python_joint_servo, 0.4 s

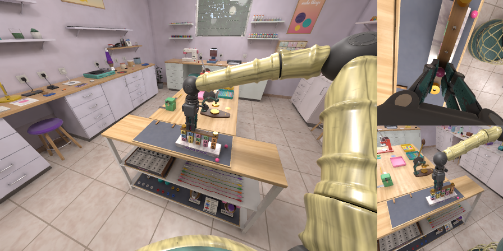R joints 131 38 51 109 -63 -71 0, 692 -154 158, 0 0 -100, -83 56 0, 18. Torso joints 494. Base. Head -12 36. Camera 134 -19 578, 79 -17 -59, -21 -98 0
arm.servo_j([2.288, 0.655, 0.894, 1.907, -1.092, -1.243, -0.004])
arm.gripper.move(0.018)
torso.move(0.494)
base.move(0.000, 0.000, 0.000)
head.move(-0.209, 0.627)

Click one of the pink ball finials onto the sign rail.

arm.servo_j([2.297, 0.653, 0.893, 1.904, -1.078, -1.249, -0.009])
arm.gripper.move(0.000)
torso.move(0.493)
